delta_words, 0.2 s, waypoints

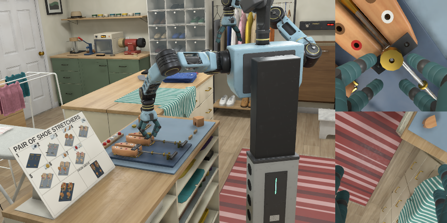R 345 230 2012, 0 100 0, -100 0 -9, 112, tips 19 -66 131, 19 66 131, -19 66 131, -19 -66 131. L -124 644 1620, 0 100 0, 90 0 43, 35, tips 19 26 130, 19 -25 131, -19 -18 129, -19 18 129. Base. Camera 1605, -2 31 95, 100 5 0

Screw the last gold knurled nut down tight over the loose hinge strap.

R right 0 tipaway 0 L right 0 close 1t499499500i500500500m500494501r500505501 B500500500
